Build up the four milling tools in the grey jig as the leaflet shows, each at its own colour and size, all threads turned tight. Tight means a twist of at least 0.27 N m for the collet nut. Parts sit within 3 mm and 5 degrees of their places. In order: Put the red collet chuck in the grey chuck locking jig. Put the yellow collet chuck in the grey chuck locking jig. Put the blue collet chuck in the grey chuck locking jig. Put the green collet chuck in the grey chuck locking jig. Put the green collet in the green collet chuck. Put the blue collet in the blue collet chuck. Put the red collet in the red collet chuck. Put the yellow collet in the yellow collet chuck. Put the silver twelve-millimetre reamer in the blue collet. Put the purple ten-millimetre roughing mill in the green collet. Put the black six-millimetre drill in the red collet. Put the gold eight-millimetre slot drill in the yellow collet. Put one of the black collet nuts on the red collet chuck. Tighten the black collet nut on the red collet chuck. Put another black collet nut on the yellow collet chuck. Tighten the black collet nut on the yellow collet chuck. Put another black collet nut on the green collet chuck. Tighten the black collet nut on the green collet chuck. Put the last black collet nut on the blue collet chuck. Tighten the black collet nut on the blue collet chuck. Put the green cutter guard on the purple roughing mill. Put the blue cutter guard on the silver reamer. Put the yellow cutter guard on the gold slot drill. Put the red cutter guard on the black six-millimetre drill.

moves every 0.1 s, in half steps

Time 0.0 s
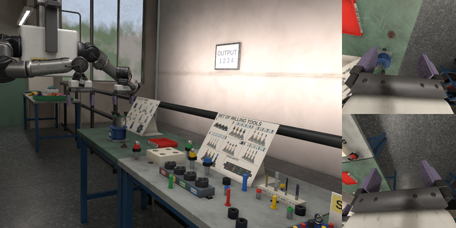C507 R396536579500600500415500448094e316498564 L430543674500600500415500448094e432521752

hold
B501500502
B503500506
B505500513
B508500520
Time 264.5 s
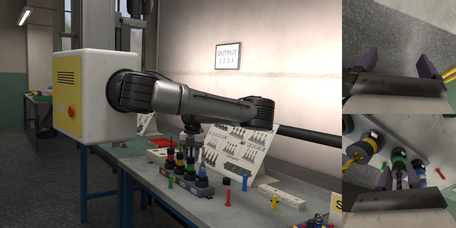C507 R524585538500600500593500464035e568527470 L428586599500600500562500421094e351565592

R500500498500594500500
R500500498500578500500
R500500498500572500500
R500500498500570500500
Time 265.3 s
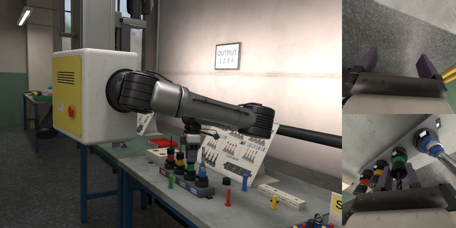C507 R524585537500600500505500400035e567532469 L428586599500600500562500421094e351565592

R500500498500572500500
R500500498500568500510
R500500500500544500500
R500500500500518500500
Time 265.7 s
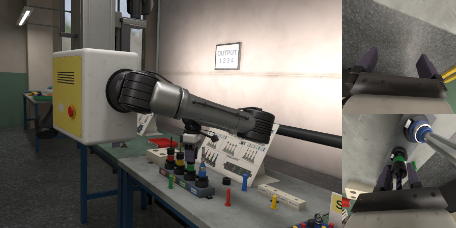C507 R524584537500600500463500407042e567535468 L428586598500600500562500421094e351565592

R500500500
hold
hold
R500486500
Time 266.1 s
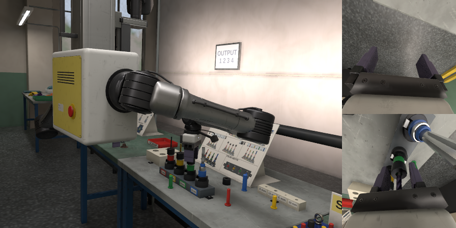C507 R524584537500600500461500408046e567535468 L428587598500600500562500421094e351565592

R500468500
R500442500e507462505
R502424500
R506424501
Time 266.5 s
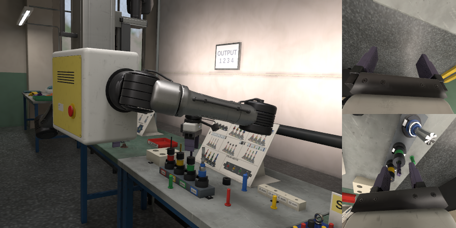C507 R524571537500600500461500408046e568528469 L429586598500600500562500421094e351565591

R510438502498494500512
R530456504497470493500
R553472508496442487500
R568486509497422483500
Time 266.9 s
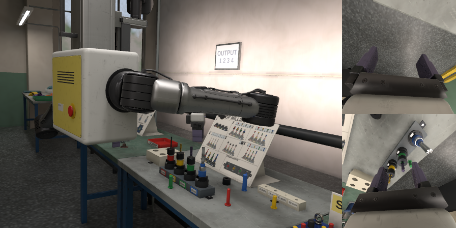C507 R532563539506600499489500401058e569521468 L428587598500600500562500421094e351565591

R568494509501410482500
R563498510504406480500e507480473
R561500511506404481500e509478465
R561498513510404481500e508484457
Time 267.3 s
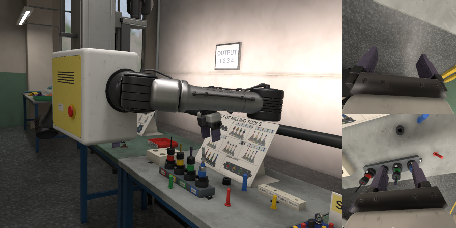C507 R546562541517598511556500417058e571517462 L428587599500600500562500421094e351565591

R559498513513406484500e508496445
R555500512514412488500e507500442
R551508512514420490500
R545526510513430494500
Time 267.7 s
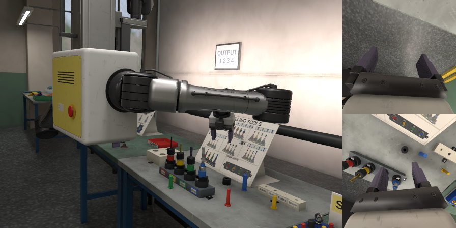C507 R557563543512595531594500466058e572517451 L429586598500600500562500421094e351565591

R539548509513442496500
R531574506509466498500
R522594502
R514604501500498500500e493546505
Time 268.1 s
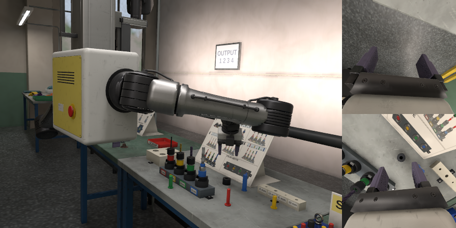C507 R563580544505593537599500486058e571525447 L429587598500600500562500421094e351565591

R508600501e493542507
R506584501
R502568500
R500550498
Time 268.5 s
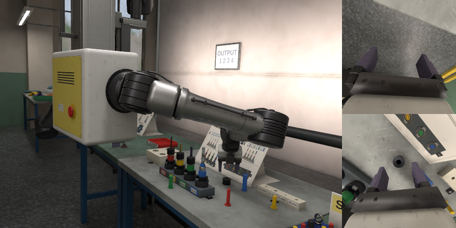C507 R564597545505593537599500486058e570534449 L428586598500600500562500421094e351565592

R500534498
R502520500
R500510500
hold
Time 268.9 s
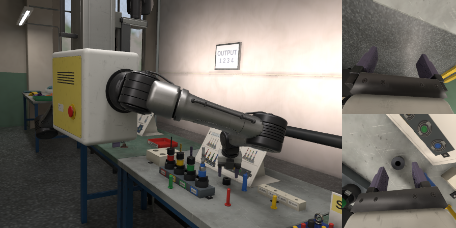C507 R564601545505593537599500486058e569537449 L428586599500600500562500421094e351565592

R500500500
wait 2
R498510502500504500500
R497520504500508500500
R497532504
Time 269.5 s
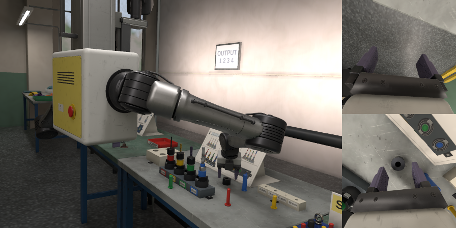C507 R564603545506593537599500483058e569538450 L429587598500600500562500421094e351565592

R498536502502504500500
R500528500
R500518500500500500500
hold
